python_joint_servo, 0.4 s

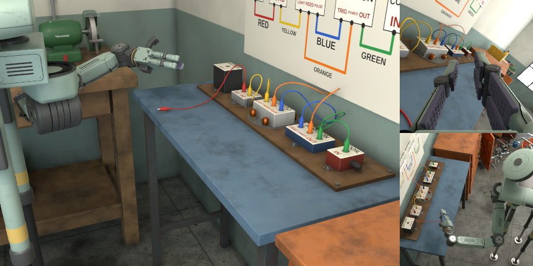R joints -106 73 73 94 21 73 37, 625 279 166, 58 -82 1, -67 -47 57, 23. Torso joints 589. Base. Camera 235 -1085 542, 30 86 -41, 94 -33 -1
arm.servo_j([-1.847, 1.282, 1.269, 1.632, 0.370, 1.272, 0.642])
arm.gripper.move(0.023)
torso.move(0.589)
base.move(0.000, 0.000, 0.000)

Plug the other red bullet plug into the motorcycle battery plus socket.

arm.servo_j([-1.754, 1.470, 1.301, 1.460, 0.396, 1.538, 0.609])
torso.move(0.590)
